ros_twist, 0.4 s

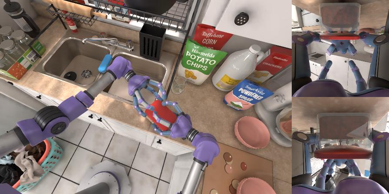R 640 -227 1002, 32 89 -33, -59 46 67, 101, tips 0 -74 178, 87 5 178, 0 47 176, -48 0 176. L 650 -186 1053, -35 -91 -23, 72 -10 -69, 125, tips 0 87 179, 88 -5 179, 0 -58 177, -58 0 177. Camera 372 -249 1714, 40 17 -90, 43 -90 2

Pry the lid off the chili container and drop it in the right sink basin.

right_twist: {linear: {x: 0.000, y: 0.000, z: 0.000}, angular: {x: 0.00, y: 0.00, z: 0.00}}
right_gripper: {position: 0.087}
right_thumb: {thumb_x: 0.000, thumb_y: 0.000, thumb_z: 0.000}
right_index: {index_x: -0.001, index_y: -0.004, index_z: -0.002}
right_middle: {middle_x: 0.000, middle_y: 0.000, middle_z: 0.000}
right_ring: {ring_x: 0.000, ring_y: 0.000, ring_z: 0.000}
left_twist: {linear: {x: -0.002, y: -0.003, z: 0.009}, angular: {x: 0.02, y: -0.02, z: 0.00}}
left_gripper: {position: 0.110}
left_thumb: {thumb_x: 0.000, thumb_y: 0.000, thumb_z: 0.000}
left_index: {index_x: 0.000, index_y: 0.000, index_z: 0.000}
left_middle: {middle_x: 0.000, middle_y: 0.000, middle_z: 0.000}
left_ring: {ring_x: 0.000, ring_y: 0.000, ring_z: 0.000}
